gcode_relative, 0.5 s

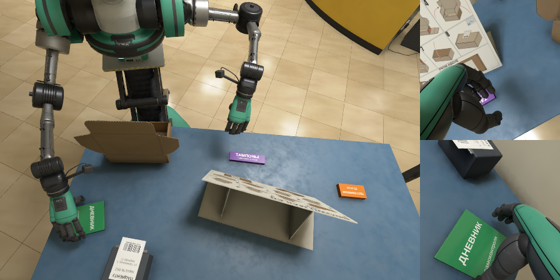R 707 -197 817, 2 1 -100, 99 10 2, 96, tips 15 -19 119, 21 111 121, 4 112 121, -13 114 117, -28 111 98. L 468 365 926, -18 -10 -98, -94 31 14, 32, tips 15 -24 124, 21 -71 125, 4 -71 125, -13 -71 122, -28 -73 109. Base. Camera 949 172 1631, -51 13 -85, 18 98 4

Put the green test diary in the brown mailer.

T1 G91 G1 X0.6 Y-0.4 Z-4.1
T1 M100 (thumb) 0.1 -8.1 -2.4
T1 M100 (index) 0.0 5.7 -2.8
T1 M100 (middle) 0.0 3.5 -0.3
T2 G91 G1 X0.0 Y0.0 Z0.0 A0.0 B0.0 C0.0 S32.0
